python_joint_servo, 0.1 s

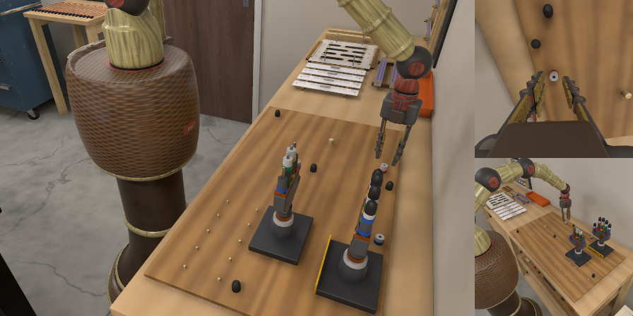R joints -14 58 22 50 0 48 109, 774 181 76, 0 0 -100, -100 9 0, 34. Torso joints 416. Base. Camera 783 -794 693, -37 72 -58, 89 46 0
arm.servo_j([-0.238, 1.019, 0.389, 0.880, 0.001, 0.846, 1.895])
arm.gripper.move(0.034)
torso.move(0.416)
base.move(0.000, 0.000, 0.000)

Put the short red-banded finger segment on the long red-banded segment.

arm.servo_j([-0.238, 1.025, 0.389, 0.877, 0.001, 0.844, 1.896])
